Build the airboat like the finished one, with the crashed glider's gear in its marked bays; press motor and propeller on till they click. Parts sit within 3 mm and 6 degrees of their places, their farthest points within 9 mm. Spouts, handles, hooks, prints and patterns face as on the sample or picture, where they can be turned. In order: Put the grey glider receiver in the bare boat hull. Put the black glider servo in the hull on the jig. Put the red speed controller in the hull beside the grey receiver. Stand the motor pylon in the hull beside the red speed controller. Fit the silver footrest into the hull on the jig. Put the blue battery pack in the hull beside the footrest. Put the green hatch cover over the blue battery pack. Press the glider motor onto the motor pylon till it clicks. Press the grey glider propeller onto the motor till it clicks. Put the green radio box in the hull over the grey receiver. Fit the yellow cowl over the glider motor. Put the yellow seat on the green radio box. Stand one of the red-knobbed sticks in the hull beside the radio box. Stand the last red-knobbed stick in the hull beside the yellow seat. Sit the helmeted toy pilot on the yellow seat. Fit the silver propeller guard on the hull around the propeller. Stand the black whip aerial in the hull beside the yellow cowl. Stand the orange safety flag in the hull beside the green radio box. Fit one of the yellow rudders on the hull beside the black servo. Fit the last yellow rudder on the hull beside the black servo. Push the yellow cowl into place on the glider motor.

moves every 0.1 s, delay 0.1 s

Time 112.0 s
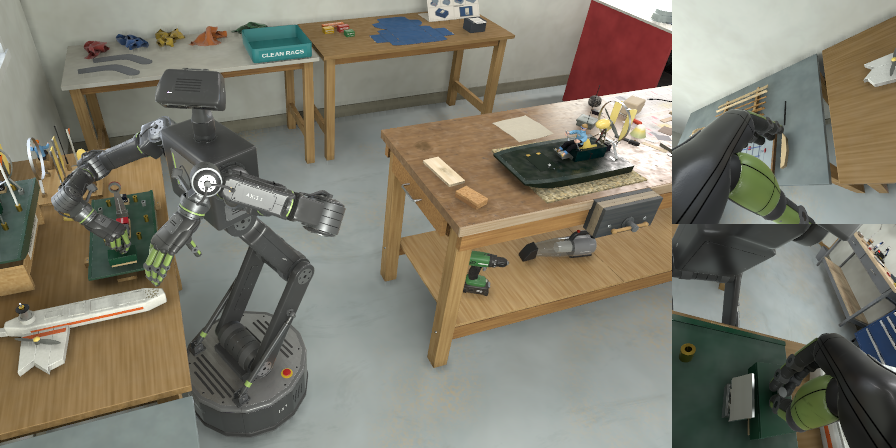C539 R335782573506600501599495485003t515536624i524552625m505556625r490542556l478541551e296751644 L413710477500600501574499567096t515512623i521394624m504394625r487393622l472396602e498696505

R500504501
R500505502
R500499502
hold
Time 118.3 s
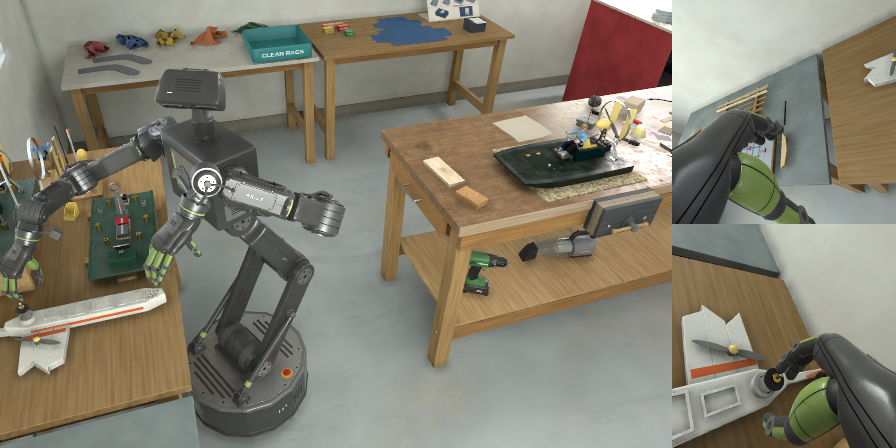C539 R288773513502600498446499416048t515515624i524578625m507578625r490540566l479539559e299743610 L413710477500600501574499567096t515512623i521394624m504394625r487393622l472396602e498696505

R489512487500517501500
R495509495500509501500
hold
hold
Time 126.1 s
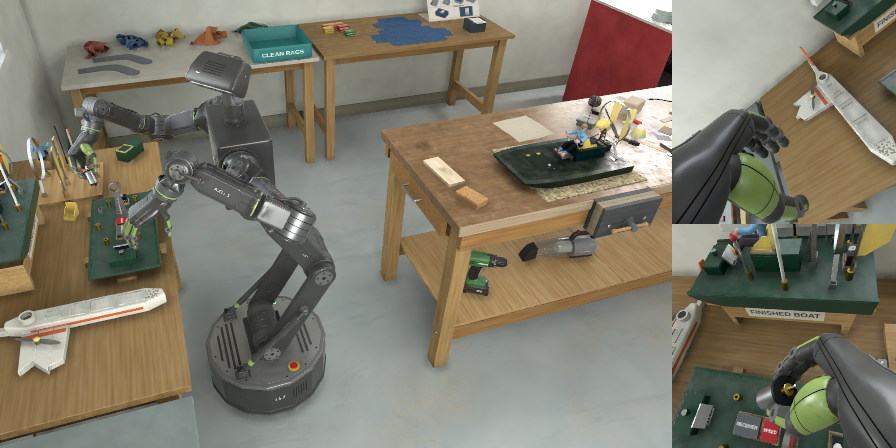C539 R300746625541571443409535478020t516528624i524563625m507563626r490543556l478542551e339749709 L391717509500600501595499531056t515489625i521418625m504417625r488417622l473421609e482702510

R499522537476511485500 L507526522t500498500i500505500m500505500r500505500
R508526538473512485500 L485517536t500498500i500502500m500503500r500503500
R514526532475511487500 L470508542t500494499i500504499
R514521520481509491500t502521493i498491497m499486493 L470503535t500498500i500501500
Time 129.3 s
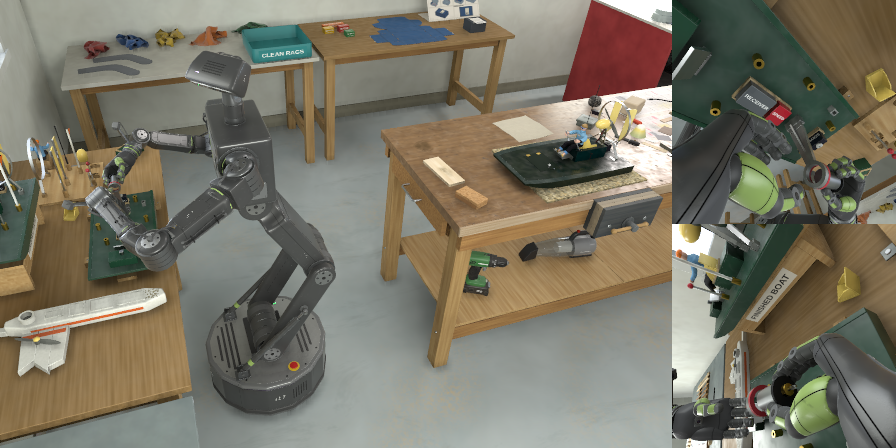C539 R310764644529500404418551475020t516527624i524563625m507562625r490543556l478542551e384777726 L319763615473502596498400502037t515479624i521427625m504427625r488426622l473424609e388739518

L500504510502498502500
hold
hold
hold
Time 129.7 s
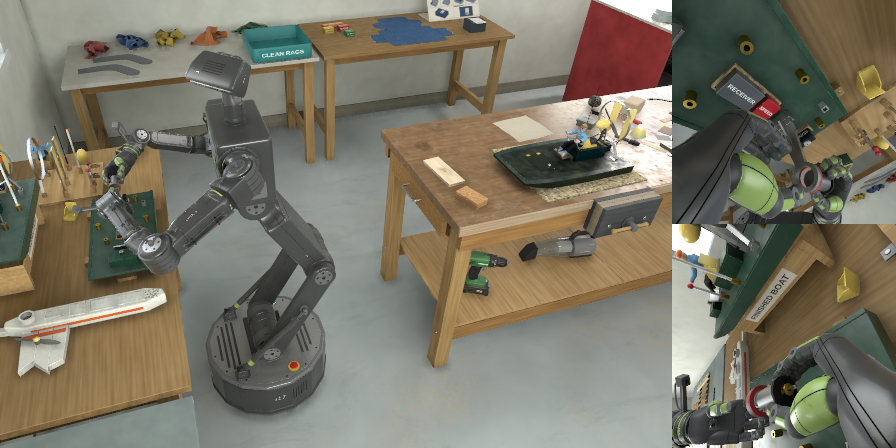C539 R310764644529500404418551475020t516527624i524563625m507562625r490543556l478542551e383777726 L319765618470498595500400498038t515479624i521427625m504427625r488426622l473424609e387740519

hold
hold
R502499498 L502498499
L502498498
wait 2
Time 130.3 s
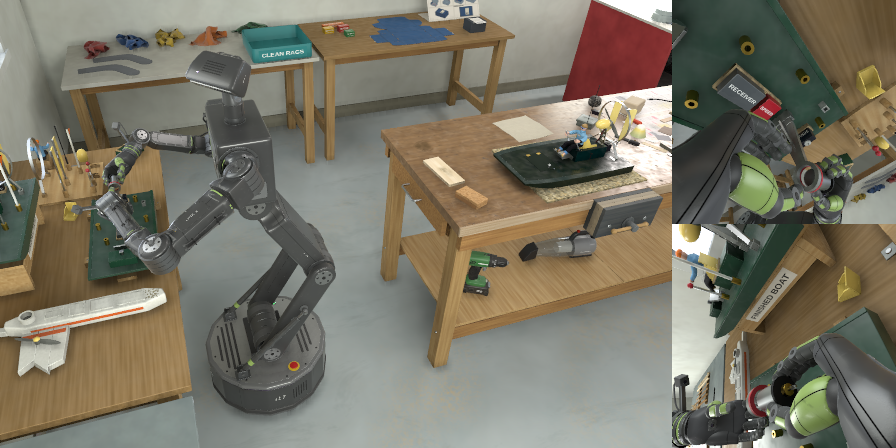C539 R310764644529500404418551475020t516527624i524563625m507562625r490543556l478542551e384777726 L319764618470499595500400499038t515479624i521427625m504427625r488426622l473424609e388740519

hold
R502498499501501501500
R503498498503503501500
R503498497
R502498497
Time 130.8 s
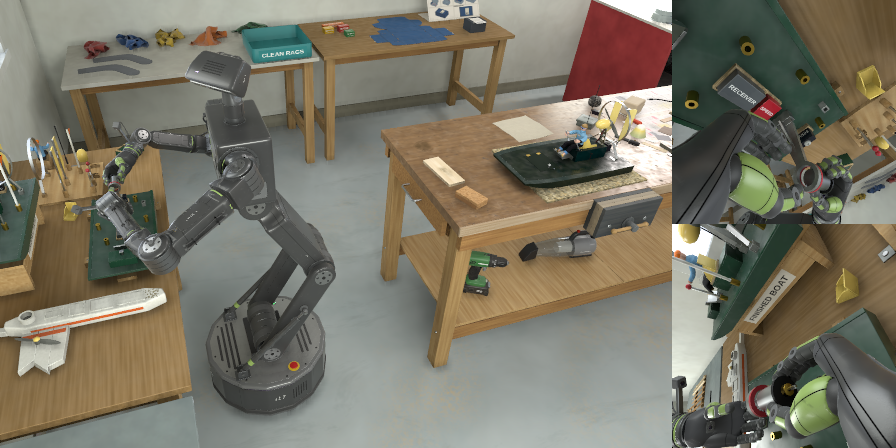C539 R311764643527502404417551478020t516527624i524563625m507562625r490543556l478542551e384777727 L319764618470499595500400499038t515479624i521427625m504427625r488426622l473424609e388740519

R501498498501501500500
hold
R502499499
hold
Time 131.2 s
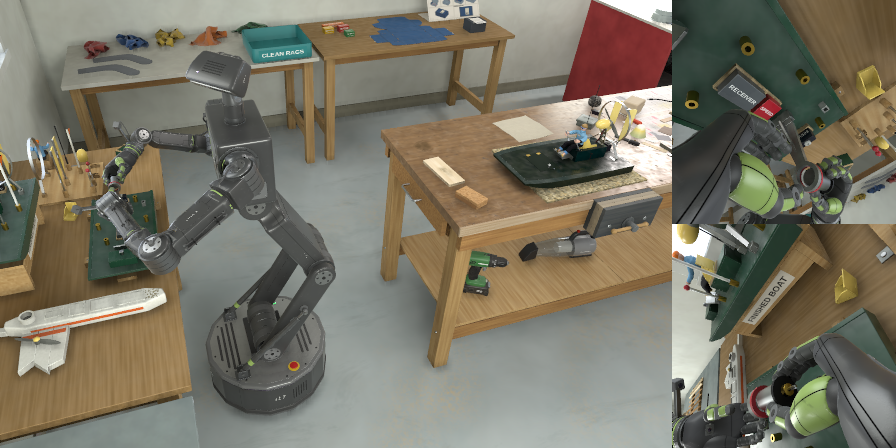C539 R311764642526503403417551479020t516527624i524563625m507562625r490543556l478542551e384776727 L319764618470499595500400499038t515479624i521427625m504427625r488426622l473424609e388740519

hold
R502499499
R502500498t500521494m499485493
R502500496500501501500
R503499494
R503498493
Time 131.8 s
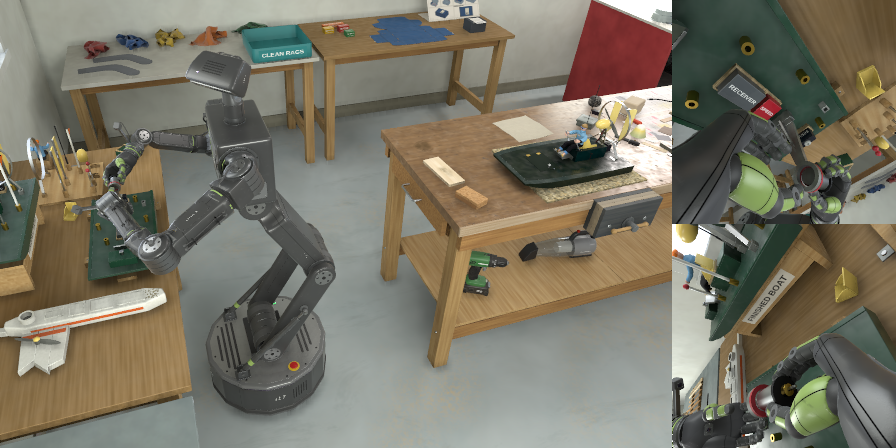C539 R311764642525503403416551480020t515527624i524562625m507562625r490543556l478542551e384777727 L319764618470499595500400499038t515479624i521427625m504427625r488426622l473424609e388740519

R503498493
R503499494
R503499494
R504499494
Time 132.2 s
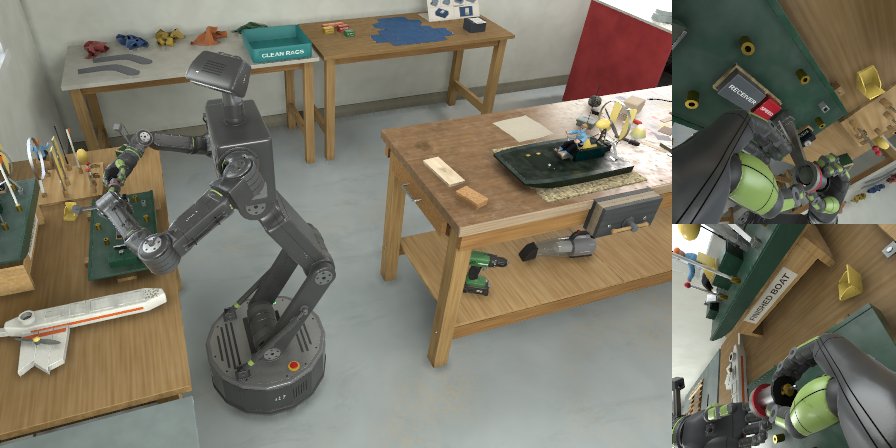C539 R312764639525503403416550480020t515527624i524562625m507562625r490543556l478542551e384777726 L319764618470499595500400499038t515479624i521427625m504427625r488426622l473424609e388740519

R503499494
R503499494
R503498494
R503498496
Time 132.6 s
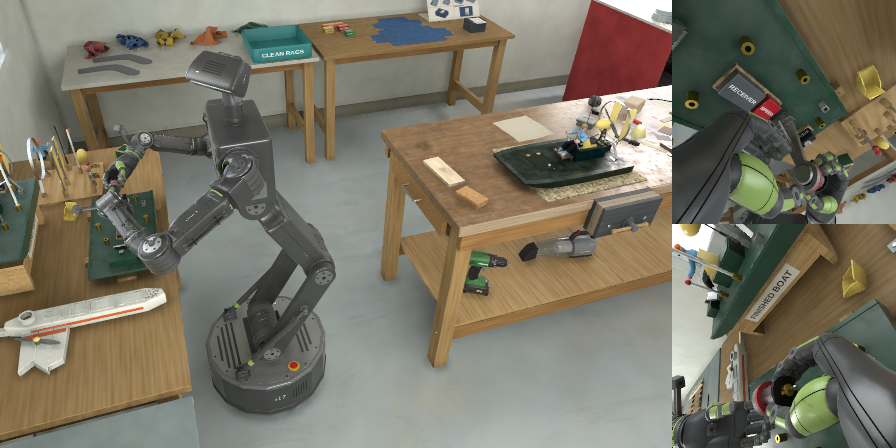C539 R313764637525503403416550480020t515527624i524562625m507562625r490543556l478542551e384778725 L319764618470499595500400499038t515479624i521427625m504427625r488426622l473424609e388740519

R502498498
hold
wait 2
R500498499500499500500
R500498498500498500500
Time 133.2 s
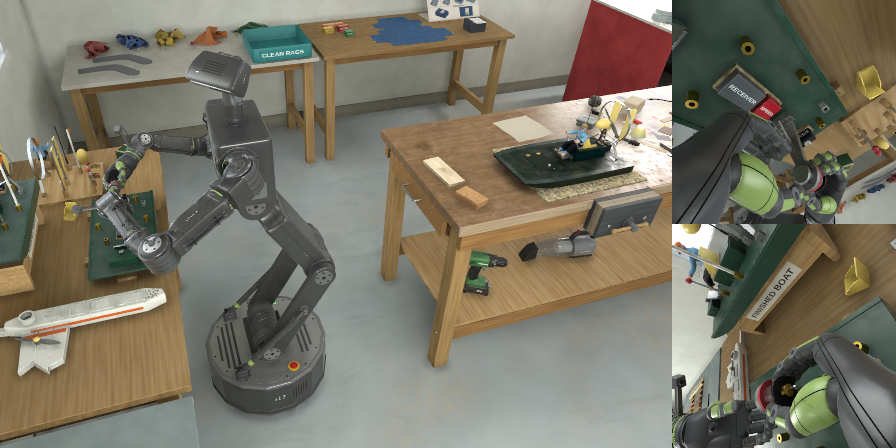C539 R313764636525503403416550480020t515527624i524562625m507562625r490543556l478542551e383778725 L319764618470499595500400499038t515479624i521427625m504427625r488426622l473424609e388740519

R501499497
R502499497
hold
Rt502522494i499493498
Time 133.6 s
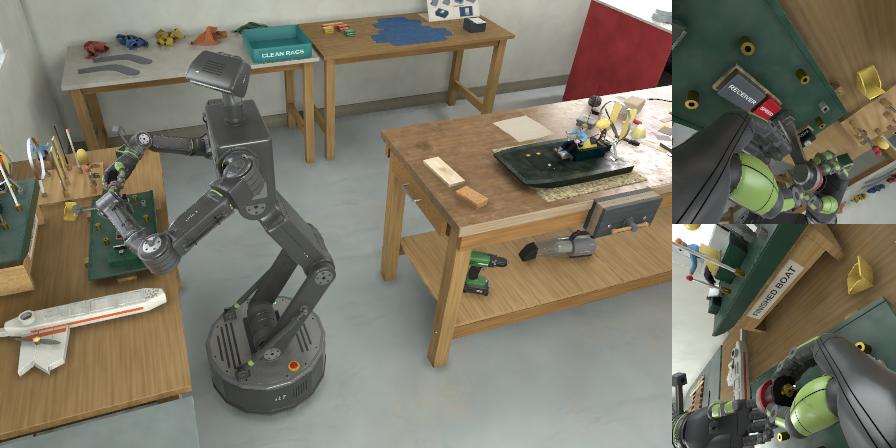C539 R313764635527503404416551478020t515527624i524562625m507562625r490543556l478542551e383778724 L319764618470499595500400499038t515479624i521427625m504427625r488426622l473424609e388740519

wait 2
Rt501514496i499495498m499490495 L501499504501499499500
Rt500503499i500499500m500497499 L500500509502498499500t500495500i500505500m500505500r500505500l500505500
Rt500498500i500501500m500501500 L499501513503498499500
Rt500496500i500503500m500503500 L498500512t500498500i500502500m500502500r500505500l500505500
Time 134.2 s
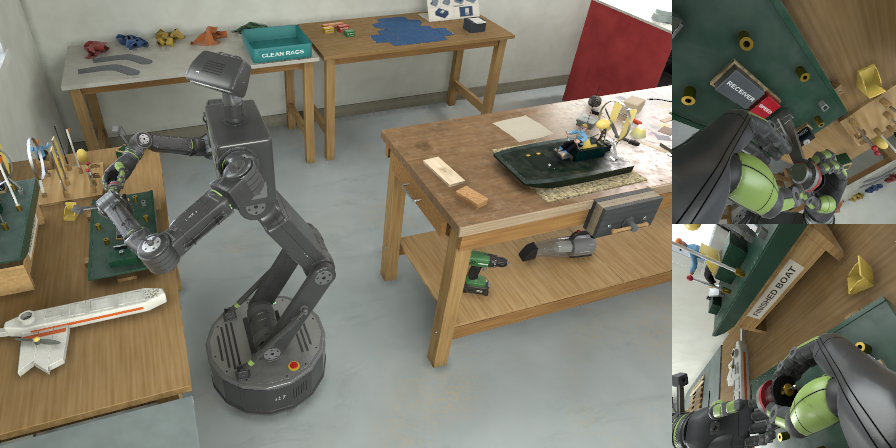C539 R313764635527503404416550478021t515527624i524563625m507563625r490543556l478542551e383778724 L318764620469498595499400497036t515478624i521428625m504428625r488427622l472425609e387741520

Rt500494500i500507500m500509500r500500501l500500501 L498500510501499500500t501489498i500506499m500503499e493498506
Rt500489500i500512500m500514500r500498504l500498504 L499499508t500499500i500501500m500501500
R501499500t500490500m499514500r500499503l500499503 L500499504t500490498i500506499m500504499
R501499502t500494500i500505500m499506500r500498506l501498505 Lt499504501i500498501m500500501
